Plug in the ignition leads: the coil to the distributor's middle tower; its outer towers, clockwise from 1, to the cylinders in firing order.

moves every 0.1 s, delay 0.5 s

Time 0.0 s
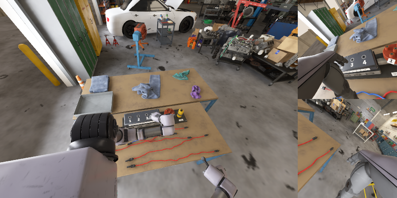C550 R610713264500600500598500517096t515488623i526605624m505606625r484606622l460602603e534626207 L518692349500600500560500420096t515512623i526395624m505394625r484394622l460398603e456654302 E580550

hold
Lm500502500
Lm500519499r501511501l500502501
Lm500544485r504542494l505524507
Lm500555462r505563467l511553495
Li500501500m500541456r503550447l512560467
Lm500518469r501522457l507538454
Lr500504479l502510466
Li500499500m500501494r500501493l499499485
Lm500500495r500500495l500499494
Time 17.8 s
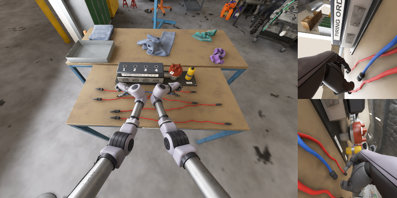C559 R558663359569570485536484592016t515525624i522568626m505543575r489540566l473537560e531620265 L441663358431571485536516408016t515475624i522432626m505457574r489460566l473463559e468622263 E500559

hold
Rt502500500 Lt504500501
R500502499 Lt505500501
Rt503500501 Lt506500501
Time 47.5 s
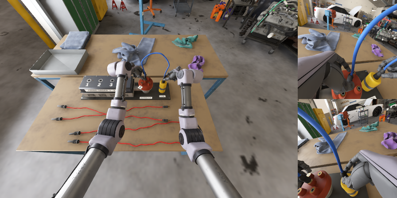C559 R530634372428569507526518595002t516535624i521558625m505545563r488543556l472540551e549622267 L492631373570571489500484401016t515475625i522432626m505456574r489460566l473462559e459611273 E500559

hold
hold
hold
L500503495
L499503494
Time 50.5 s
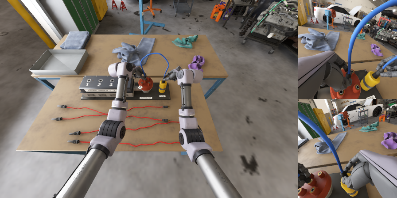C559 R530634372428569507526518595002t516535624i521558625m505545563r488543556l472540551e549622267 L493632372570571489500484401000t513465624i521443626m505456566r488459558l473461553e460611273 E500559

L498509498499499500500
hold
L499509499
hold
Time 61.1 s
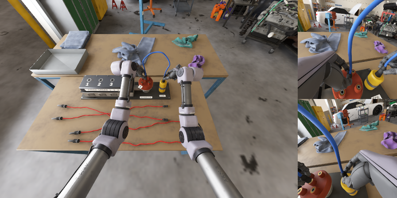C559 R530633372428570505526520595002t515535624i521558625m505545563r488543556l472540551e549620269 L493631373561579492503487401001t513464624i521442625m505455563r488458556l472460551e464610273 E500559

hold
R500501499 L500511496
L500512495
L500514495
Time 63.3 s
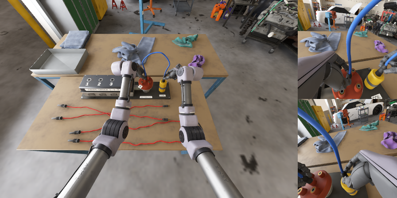C559 R530633372428570504526520594002t515535624i521558625m505545563r488543556l472540551e549619269 L493632373561579491503487401000t511463623i521442625m505455563r488457556l472460551e464609273 E500559

R502499500 L499497501
R509490500t501500500i500500499 L493488503t500500499i500500499
R516480500t501499500i500501500 L486479503t500501500i500499500
R520478498500500499500t500495500i500505500m500500501r500500501l500500501 L478478499502500504500t501505500i500495500m500500501r500501501l500500501
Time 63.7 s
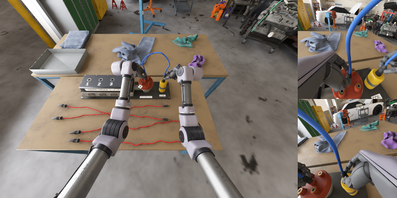C559 R529633372428570505526520594002t514535624i521559625m505545563r488543556l472540551e549620269 L493632373561579491503487401001t511464623i521441625m505455563r488457556l472460551e464610273 E500559

R518485493500500497500t500492500i501508500m500499505r500498505l500499504 L473485493504499508500t503509501i501492501m500501505r500502504l500501504
R514494490499499494500m500498507r500499505 L468495485506498513500m500501506r500503507
R508500491499499491500m500498508r500499505l500499505 L466501481508498515500t503505501i500497500m500500506r500502507l500501504
R506501493500499489500m500500506r500499505l500499504 L464504480508497517500m500500506r500501505l500501504
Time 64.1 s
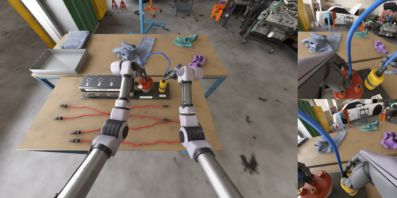C559 R532631372428570505526520594005t515533624i522560625m505545563r488543556l472540551e551619270 L491629373561579491503487401004t510466623i522440625m505455563r488457556l472460551e462608274 E500559

R505501493500499488500m500500504r500499504l500499504 L463506479508497517500m500500505r500500503l500501504
R505501493499499488500r500499503l500499503 L463509477507497518500t501500500r500500502l500501503
R505500493499499487500m500500501 L461511476507496518500m500500502
R504500494500499487500m500500501 L462511477505495518500
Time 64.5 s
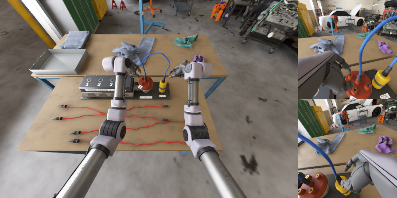C559 R539625370433574504526519595015t515526624i522568625m505544568r488542561l473539554e553619270 L479624370550587498506495400015t513474624i522432626m505456568r489459561l472461554e461615271 E500559

R504501494500498487500 L461512476504495518500
R505501494499499487500 L462514476504495518500
R504501494499499487500 L462516475503495518500
R504500494500499486500 L462518475501494519500
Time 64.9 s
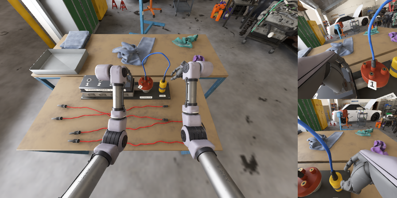C559 R542626367446584503528515595016t515525624i522568625m505543573r489540565l473538559e549619270 L462627361527596511510509401016t514475624i522432625m505456573r489460566l473462559e461626262 E500559

R504501494500499486500 L463518475500494519500
R505501494500499486500 L464519476499494519500
R505502494499499487500 L465519477498495519500
R505501494499499487500 L465520477496495519500
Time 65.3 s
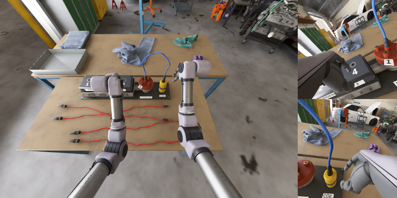C559 R544626364463593502529510595016t515525624i522568625m505543574r489540566l473538560e545619269 L446632351501598519514519403016t515475624i522432625m505456574r489460566l473462559e460635252 E500559

R505501494500499487500 L466519478495495518500
R506502494500499487500 L467520478495496518500
R506503493499499487500 L468520478495497518500
R506503493499499487500 L469521478494497518500
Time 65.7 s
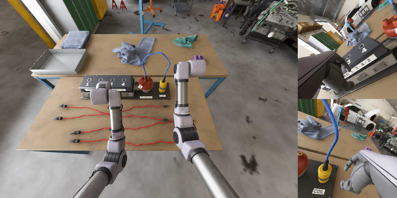C559 R547627361482598501529504596016t515525624i522568625m505543574r489540566l473538560e540619268 L429640341473595518517523404016t515475624i522432625m505456574r489460566l473462559e458643242 E500559

R506503494500499489500 L471521479494497517500
R506503495500500492500 L476520481495498513500
R506503495500500496500 L482517484496498509500
R504502496 L490510491498499505500
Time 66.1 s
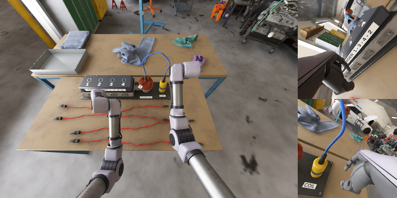C559 R550628359500600501528499596016t515525624i522568625m505543574r489540566l473538560e536620266 L414647331449585510516521404016t515475624i522432625m505456574r489460566l473462559e453648232 E500559

L497504497
L500500500
hold
hold
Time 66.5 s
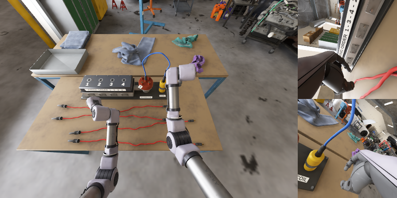C559 R553629356514599500527496596016t515525624i522568625m505543574r489540566l473538560e533622264 L402655322431573502516517403016t515475624i522432625m505456574r489460566l473462559e447651223 E500559

hold
hold
L500500500
hold
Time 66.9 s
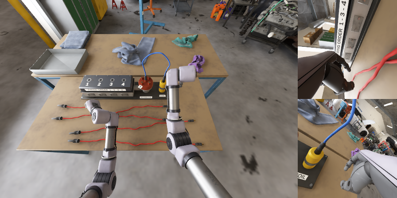C559 R554629356515599500527496596016t515525624i522568625m505543574r489540566l473538560e534623263 L400657321429571500516516403016t515475624i522432625m505456574r489460566l473462559e447652222 E500559

hold
B499503500
B498512500
R499500500 L499500499 B496525500
B494539500
B491550500
B490558500
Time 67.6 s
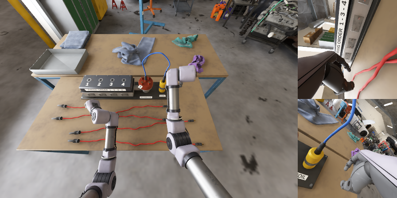C559 R554629356515599500527496596016t515525624i522568625m505543574r489540566l473538560e534623263 L400657321429571500516516403016t515475624i522432625m505456574r489460566l473462559e446652222 E500559

B489563499
L499500500 B489564499
B489564499
B490560500
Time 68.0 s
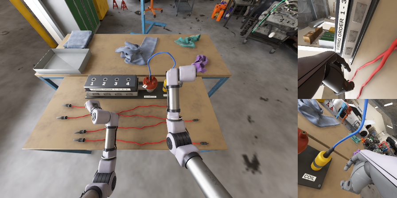C559 R554629356514599500526496596016t515525624i522568625m505543574r489540566l473538560e534623263 L400657321429571500516516403016t515475624i522432625m505456574r489460566l473462559e447652222 E500559

B491552500
B493540500
R504499501500500499500 B495529500
B497516500
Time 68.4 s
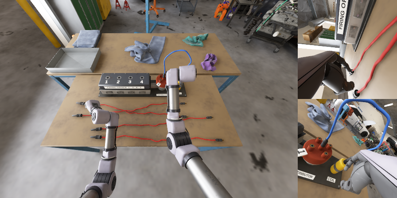C559 R554629356514599500527496596016t515525624i522568625m505543574r489540566l473538560e534623264 L400657321429571500516516403016t515475624i522432625m505456574r489460566l473462559e447652222 E500559

hold
R503499500
hold
hold
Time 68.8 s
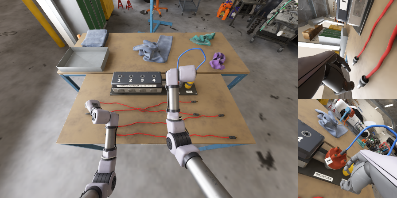C559 R554629356515599500527496596016t515525624i522568625m505543574r489540566l473538560e534623264 L400657321429571500516516403016t515475624i522432625m505456574r489460566l473462559e447652222 E500559

hold
hold
hold
R512508497500499495500 L500499500t500502500i500498500
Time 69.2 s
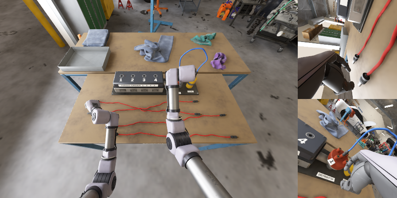C559 R554629356515599500527496596016t515525624i522568625m505543574r489540566l473538560e533623264 L400657321429571500516516403016t515475624i522432625m505456574r489460566l473462559e447652222 E500559

R524517494500499490500 L499498500t500503500i500497500
R532525490499499485500
R534527489499498484500 L501499500
R534529488499498483500
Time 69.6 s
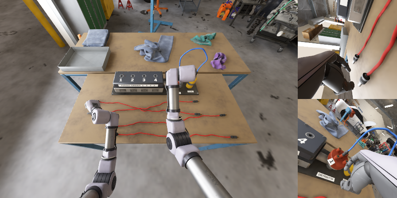C559 R554629356515599500526496596016t515525624i522568625m505543574r489540566l473538560e534623264 L400657321429571500516516403016t515475624i522432625m505456574r489460566l473462559e447652222 E500559

R534530488500499482500
R533530488500499482500
R532529489500499483500
R528525491500499484500 L500501500
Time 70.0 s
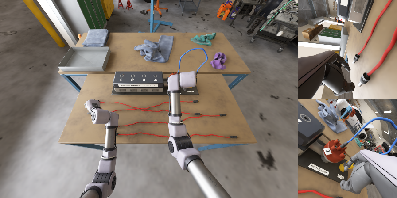C559 R566638352533594500523492597016t515525624i522568625m505543574r489540566l473538560e537630258 L400657321429571500516516403020t515478624i523429625m505456574r489460566l473462559e447652222 E500559

R525522492500499485500
R519518494500499487500 L500501500
R514514496500499490500 L500502500
R508507498500500495500
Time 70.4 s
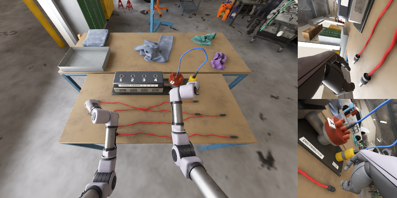C559 R581649347555583500519487597016t515525624i522568625m505543574r489540566l473538560e543638249 L400656321429571500516516403020t515478624i523429625m505456574r489460566l473462559e447652222 E500559

hold
hold
R499499501500500500500
hold
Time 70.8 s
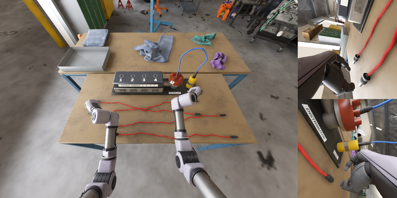C559 R590656345570572501515484598016t515525624i522568625m505543574r489540566l473538560e547643243 L400657321429571500516516403020t515478624i523429625m505456574r489460566l473462559e447652222 E500559

R500500500
hold
hold
hold
hold
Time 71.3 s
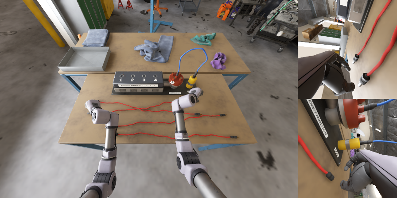C559 R591657345571571501515484598016t515525624i522568625m505543574r489540566l473538560e547643243 L400657321429571500516516403020t515478624i523429625m505456574r489460566l473462559e447652222 E500559

R501499500
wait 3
R500511500500499500500 L500510498500498500500
R500522499500497500500 L500520496500497500500
R500528498 L500526495500497500500
R500525498 L500525496
R500520500 L500520500
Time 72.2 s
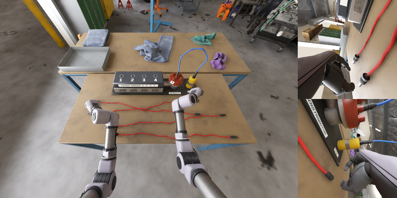C559 R591657345571571501515484598016t515525624i522568625m505543574r489540566l473538560e548643243 L400657321429571500516516403020t515478624i523429625m505456574r489460566l473462559e447652222 E500559

R500513501500499500500 L500513501
R500507500 L500506500
hold
L500502499
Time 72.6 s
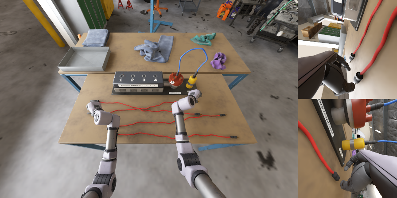C559 R591665344571571502513484598016t515525624i522568625m505543574r489540566l473538560e549644240 L400665319429571498519516403020t515478624i523429625m505456574r489460566l473462559e447652219 E500559

Lt502501500
Rt502501500i500499500 Lt502498500i500501500
R500500499t501504500i499496500 L500500499t502495500i500504500
R500499500 L500499499i500504500
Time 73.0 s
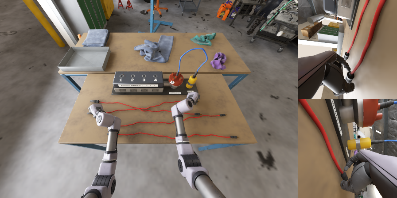C559 R591670344571571503512484598016t514525624i522568625m505543574r489540566l473538560e549645240 L400670319429571498519516403020t514478624i523429625m505456574r489460566l473462559e446653218 E500559

R500499500t501504500i500496500 Li500505500
Rt501503500i500496500 Lt501496500i500505500
R500499500t501503500i500496500 L500499501t500496500i499505500
Rt500503500i499496500 Li500505500
Rt500503500i500496500 Lt500496500i500505500
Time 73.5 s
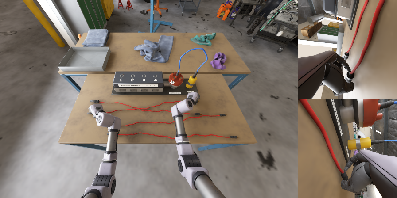C559 R591670344571571503512485598012t514528624i522565625m505543574r489540566l473538560e549645240 L400669319429571498519516403015t514474624i522432625m505456574r489460566l473462559e447653218 E500559

Rt500503500i500496500 Lt501496499i500505498
Ri500497499 Lt501487496i499512495m500500497r500500498l500500498
Rt501511497i499489496m500500498r500500498l500500498 Lt502479492i498519491r500500497
Rt502519493i498481491m500500497r500500497 Lt502479492i498520491m500500497l500500498
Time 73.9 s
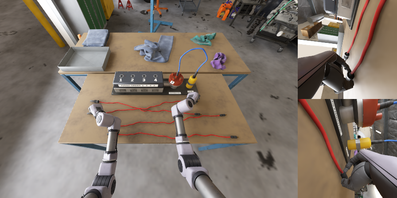C559 R591669344571571503512484598006t515531624i522561625m505543574r489540566l473538560e549645240 L400669319429571498519516403009t515471624i522437626m505456574r489460566l473462559e447653219 E500559

Rt503521492i499480491m500500497l500500497 Lt503480493i498520492m500500497r500500497l500500498
Rt503522492i498479490m500500497r500500497 Lt505482494m500500497r500500497l500500498
Rm500500497r500500497l500500498 Lm500500497l500500498
Rt505521492m500500497l500500498 Lt505482494m500500497r500500497l500500498
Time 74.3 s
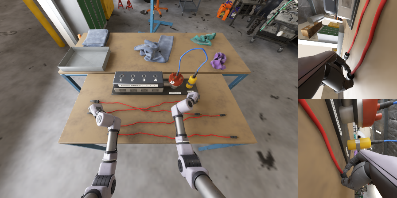C559 R591669344571571503512484598004t515532624i521558625m505543574r489540565l473538559e549645240 L400669319429571498519516403005t514468624i522440625m505456572r489460564l473462558e447652219 E500559

Rm500500497r500501497l500500498
R500499499 L501499501t505481493m500500497r500499497l500499498
R501494495t507520492m500500497r500501497l500501498 L505494505501500497500
R501489492501501501500 L511489510503500493500m500500497r500499498l500499498
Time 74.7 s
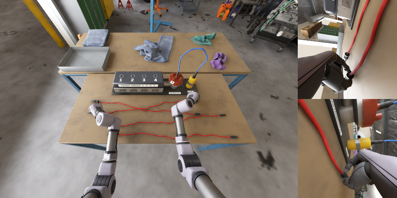C559 R591669344571571503512484598001t512535623i521558625m505543570r489540561l473538556e549645240 L400669319429571498519516403003t513467623i521442625m505456568r489460561l473462555e447652219 E500559

R502486490502503504500m500500497r500501498l500501498 L517482515505501488500
R503485490504504507500 L521478518506502485500
R503486490505506510500 L525476520506503483500m500499499r500498499l500499499
R503487490505507511500t507520492m500501499r500501499l500501499 L528474520506503482500
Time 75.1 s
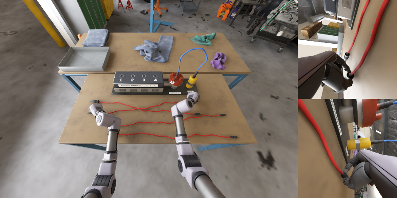C559 R591668344571571503512484598001t512535623i521558625m505544566r488541558l473538554e549645239 L401668320430572498520516403002t514466623i521442625m505456565r488459557l473461553e447652219 E500559

R504488491505507512500 L531473521506504482500
R504488492505507512500 L533473521505505481500
R504489492506507512500 L535474521504505481500
R504489491506507512500 L536475520503505482500
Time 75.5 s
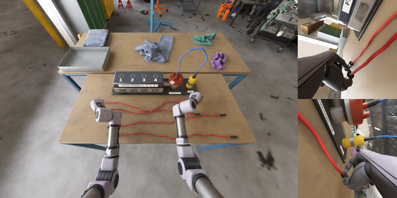C559 R592663339564577503519481596001t513535623i521558625m505544563r488542556l473539552e549646237 L410661327446584506521520404002t514466623i521442625m505456563r488458556l472461551e451650226 E500559

R504490490506507512500 L539475520502506481500
R505489491505507512500 L541477519501506481500
R504490492505507512500 L542477519499506481500
R504490492505507512500 L542479519498506482500
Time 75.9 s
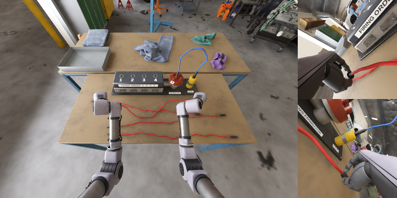C559 R593658336550586504532477592002t514534623i521558625m505544563r488543555l472540551e551647236 L424650336471594515520521404003t514466623i521442625m505455562r488457555l472460551e456646236 E500559

R504490491506508513500 L543479518496506482500
R505490491506508512500 L542481517495505482500
R505491491505507512500 L543482517494505482500
R504491491505506512500 L542483517493505482500
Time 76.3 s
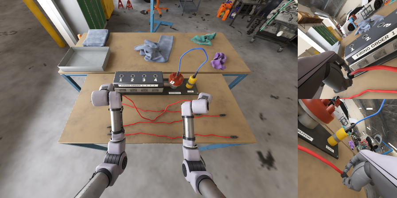C559 R594654332535593507545477586002t514534623i521558625m505545563r488543555l472540551e556647235 L442641345498598517518517403003t514466623i521442625m505455562r488457555l472460551e461639246 E500559

R504491491505506512500 L541483516492505482500
R504492491505506511500 L539485515492504483500
R504493491504507511500t507521492i498478490 L539485515491503482500t506482494
R504493492504507511500 L538486515490503483500
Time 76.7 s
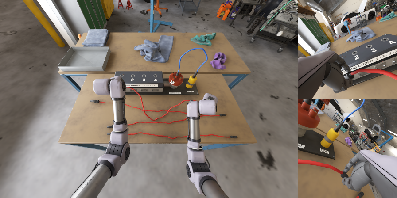C559 R595651328519597512558479579002t514534623i521558625m505545563r488543555l472540551e561648233 L461632352524596510513507401003t513466623i521442625m505455562r488457555l472460551e464631256 E500559

R504493492504506511500 L535487515490502483500
R503493492504505510500 L533488515491501485500
R503493492503504507500 L530490515493501488500
R502494494 L525491514496500492500
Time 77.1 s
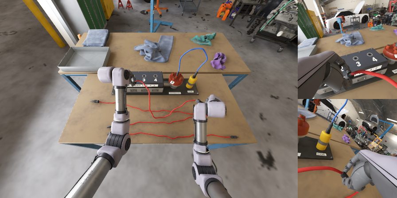C559 R596647325504598518568484572002t514534623i521558625m505545563r488543555l472540551e568648231 L479626358548588496507492401003t513466623i521442625m505455562r488457555l472460551e465621265 E500559

L515494509498500496500
R500499499
hold
hold
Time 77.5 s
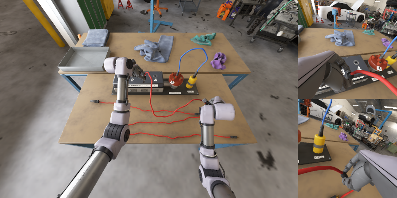C559 R597644322493597524575489566002t514534623i521558625m505545563r488543555l472540551e575648228 L494620363565575484501478402003t514466623i521442625m505455562r488457555l472460551e465611272 E500559

hold
hold
hold
hold
